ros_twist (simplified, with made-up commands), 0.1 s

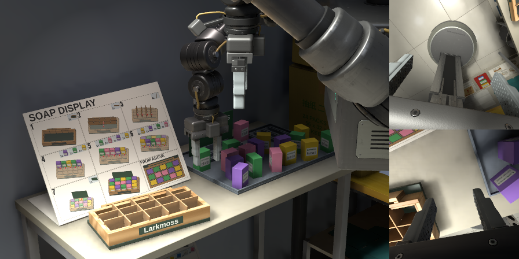R 422 -354 106, 0 1 -100, -81 -58 -1, 52. L 313 50 428, 0 0 -100, 0 -100 0, 110. Base. Camera 259 1253 821, 11 -92 -36, -99 -11 -2

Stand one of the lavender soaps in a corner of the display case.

right_twist: {linear: {x: -0.160, y: -0.198, z: -0.001}, angular: {x: 0.00, y: 0.00, z: 0.00}}
right_gripper: {position: 0.052}
left_twist: {linear: {x: 0.000, y: 0.000, z: 0.000}, angular: {x: 0.00, y: 0.00, z: 0.00}}
left_gripper: {position: 0.110}
cmd_vel: {linear: {x: 0.000, y: 0.000}, angular: {z: 0.00}}
